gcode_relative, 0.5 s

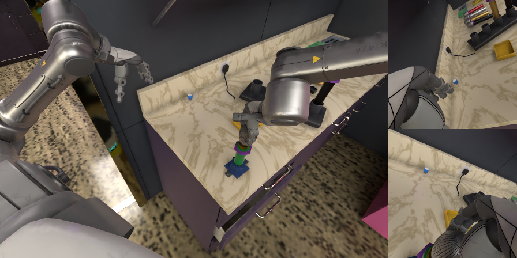R 541 108 203, 0 0 -100, 88 48 0, 45, tips 14 21 134, 25 81 135, 7 83 136, -11 76 132. L 443 452 298, 0 0 -100, -100 0 0, 104, tips 9 10 133, 25 -112 135, 6 -113 135, -11 -113 131. Base. Camera 124 45 640, 58 36 -73, 52 -85 0

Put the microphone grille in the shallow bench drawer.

T1 G91 G1 X72.8 Y-40.1 Z10.3 A0.2 B0.1 C4.1 S29.8
T1 M100 (thumb) 0.0 -1.0 0.0
T2 G91 G1 X0.0 Y-0.2 Z0.1
